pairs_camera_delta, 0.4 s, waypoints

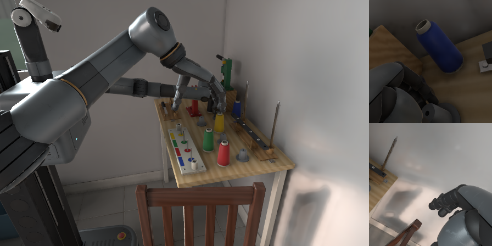R 35 -49 614, 2 88 47, 99 -8 10, 96, tips 17 -13 122, 29 106 123, 6 107 125, -18 107 121. L 202 -61 1378, 2 88 47, -75 33 -58, 26, tips 17 -23 124, 25 -66 125, 6 -65 125, -13 -40 67. Base. Camera 628, -2 -88 -47

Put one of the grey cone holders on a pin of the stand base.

R: position x=+0 y=+0 z=+0 | L: position x=-9 y=-17 z=-18 grip=-17 thumb thumb_x=+1 thumb_y=-11 thumb_z=-2 index index_x=+0 index_y=+3 index_z=-1 middle middle_x=+0 middle_y=+5 middle_z=-2 ring ring_x=+0 ring_y=+0 ring_z=-3
